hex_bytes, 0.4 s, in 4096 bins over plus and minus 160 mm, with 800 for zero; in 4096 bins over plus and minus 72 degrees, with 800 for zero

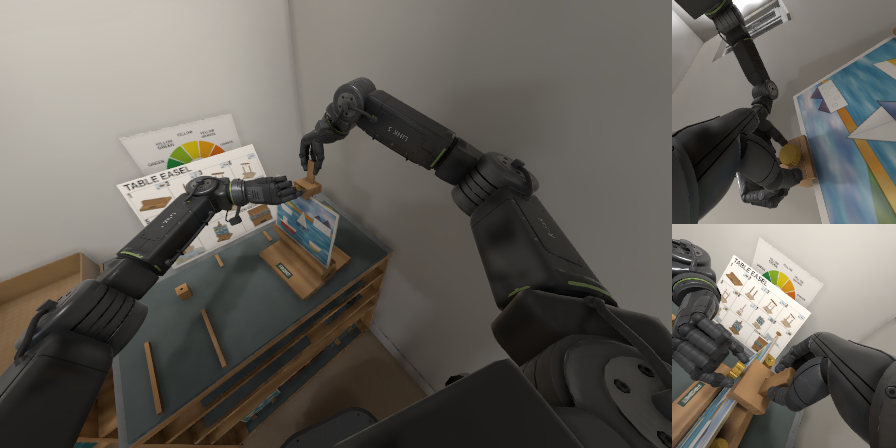R -64 309 509, -14 98 -15, -71 1 70, 18, tips 13 23 104, 18 54 106, 3 53 105, -11 47 103, -23 48 92. L -106 348 467, 68 25 69, -73 29 62, 21, tips 12 -16 104, 12 -63 106, 6 -37 62, -8 -34 55, -18 -34 49. Base. Head -20 45. Camera 649, 0 71 70, 100 0 0

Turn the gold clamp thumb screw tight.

800800800800800800F578008008008008008008008008008008008008008008007F87FD7FA7FF8003BCD3E7FF7C180080084780080080080080080580D80480780F800800800800800
